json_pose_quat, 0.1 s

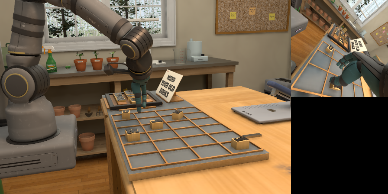R 374 -51 86, 1 0 -100, 32 95 0, 38, tips 13 14 105, 18 65 106, 4 64 105. Base. Camera 224 -803 297, 21 95 -23, 97 -23 -4
{"arm": {"position": [0.374, -0.051, 0.086], "rotation": [0.003, 0.164, 0.987, 0.001], "gripper": 0.038, "thumb": [0.013, 0.014, 0.105], "index": [0.018, 0.065, 0.106], "middle": [0.004, 0.064, 0.105]}, "base": [0.000, 0.000, 0.000]}

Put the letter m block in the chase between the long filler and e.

{"arm": {"position": [0.342, -0.108, 0.077], "rotation": [0.000, 0.033, 0.999, -0.001], "thumb": [0.013, 0.013, 0.105]}}
